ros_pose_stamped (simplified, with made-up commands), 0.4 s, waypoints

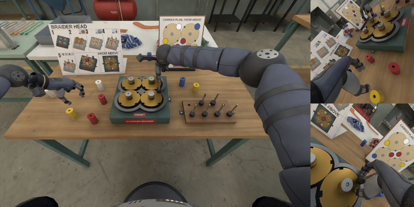R 694 -19 100, 0 0 -100, 100 4 0, 45, tips 15 17 124, 23 76 125, 6 77 125, -10 40 63, -22 39 59. L 524 382 107, 0 0 -100, -79 62 0, 47, tips 15 -16 125, 24 -78 125, 7 -78 125, -10 -40 66, -21 -39 59. Base. Head 0 52. Camera 126 0 570, 62 0 -78, 0 -100 0
right_pose: {position: {x: 0.6935, y: -0.0188, z: 0.0998}, orientation: {x: -0.694, y: -0.720, z: 0.001, w: 0.003}}
right_gripper: {position: 0.0448}
right_thumb: {thumb_x: 0.0153, thumb_y: 0.0165, thumb_z: 0.1243}
right_index: {index_x: 0.0234, index_y: 0.0761, index_z: 0.1252}
right_middle: {middle_x: 0.0063, middle_y: 0.0765, middle_z: 0.1255}
right_ring: {ring_x: -0.0100, ring_y: 0.0403, ring_z: 0.0634}
right_little: {little_x: -0.0218, little_y: 0.0390, little_z: 0.0589}
left_pose: {position: {x: 0.5237, y: 0.3820, z: 0.1070}, orientation: {x: -0.438, y: 0.899, z: 0.000, w: 0.001}}
left_gripper: {position: 0.0470}
left_thumb: {thumb_x: 0.0153, thumb_y: -0.0159, thumb_z: 0.1246}
left_index: {index_x: 0.0238, index_y: -0.0778, index_z: 0.1251}
left_middle: {middle_x: 0.0066, middle_y: -0.0780, middle_z: 0.1250}
left_ring: {ring_x: -0.0097, ring_y: -0.0403, ring_z: 0.0659}
left_little: {little_x: -0.0211, little_y: -0.0394, little_z: 0.0593}
base: {forward: 0.0000, left: 0.0000, turn_left: 0.000}
head: {pan: 0.000, tilt: 0.902}

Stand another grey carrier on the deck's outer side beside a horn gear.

right_pose: {position: {x: 0.6938, y: -0.0186, z: 0.1146}, orientation: {x: -0.694, y: -0.720, z: 0.000, w: 0.003}}
right_gripper: {position: 0.0445}
right_thumb: {thumb_x: 0.0152, thumb_y: 0.0171, thumb_z: 0.1243}
right_index: {index_x: 0.0234, index_y: 0.0760, index_z: 0.1253}
right_middle: {middle_x: 0.0063, middle_y: 0.0766, middle_z: 0.1254}
right_ring: {ring_x: -0.0100, ring_y: 0.0403, ring_z: 0.0659}
right_little: {little_x: -0.0208, little_y: 0.0390, little_z: 0.0599}
left_pose: {position: {x: 0.5237, y: 0.3819, z: 0.1070}, orientation: {x: -0.438, y: 0.899, z: 0.000, w: 0.000}}
left_gripper: {position: 0.0469}
left_thumb: {thumb_x: 0.0156, thumb_y: -0.0152, thumb_z: 0.1245}
left_index: {index_x: 0.0238, index_y: -0.0779, index_z: 0.1251}
left_middle: {middle_x: 0.0067, middle_y: -0.0778, middle_z: 0.1249}
left_ring: {ring_x: -0.0098, ring_y: -0.0400, ring_z: 0.0656}
left_little: {little_x: -0.0209, little_y: -0.0394, little_z: 0.0593}
base: {forward: -0.0001, left: 0.0000, turn_left: 0.001}
